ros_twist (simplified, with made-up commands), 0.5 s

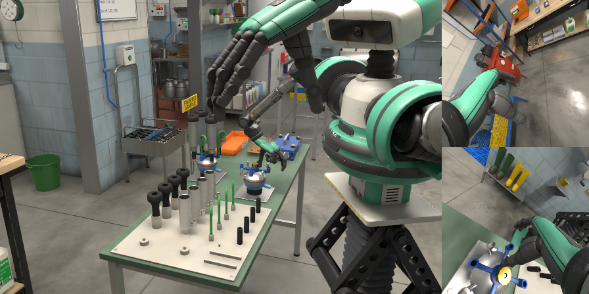R 102 -635 133, -1 -1 -100, -89 46 1, 85, tips 18 0 126, 24 100 126, 6 100 125, -10 40 66, -21 39 59. L 380 458 669, 0 1 -100, -100 0 0, 96, tips 15 12 123, 21 -106 124, 4 -106 125, -13 -107 122, -28 -104 102. Base. Camera 486 903 780, -10 -94 -34, -99 11 -1

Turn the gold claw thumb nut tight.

right_twist: {linear: {x: 0.040, y: -0.005, z: 0.000}, angular: {x: 0.00, y: 0.00, z: 0.00}}
right_gripper: {position: 0.092}
right_thumb: {thumb_x: -0.004, thumb_y: -0.013, thumb_z: -0.003}
right_index: {index_x: 0.000, index_y: 0.000, index_z: 0.000}
right_middle: {middle_x: 0.000, middle_y: 0.000, middle_z: 0.000}
right_ring: {ring_x: 0.000, ring_y: 0.000, ring_z: 0.000}
right_little: {little_x: 0.000, little_y: 0.000, little_z: 0.000}
left_twist: {linear: {x: 0.000, y: 0.000, z: 0.000}, angular: {x: 0.00, y: 0.00, z: 0.00}}
left_gripper: {position: 0.096}
left_thumb: {thumb_x: 0.000, thumb_y: 0.000, thumb_z: 0.000}
left_index: {index_x: 0.000, index_y: 0.000, index_z: 0.000}
left_middle: {middle_x: 0.000, middle_y: 0.000, middle_z: 0.000}
left_ring: {ring_x: 0.000, ring_y: 0.000, ring_z: 0.000}
left_little: {little_x: 0.000, little_y: 0.000, little_z: 0.000}
cmd_vel: {linear: {x: 0.000, y: 0.001}, angular: {z: 0.002}}
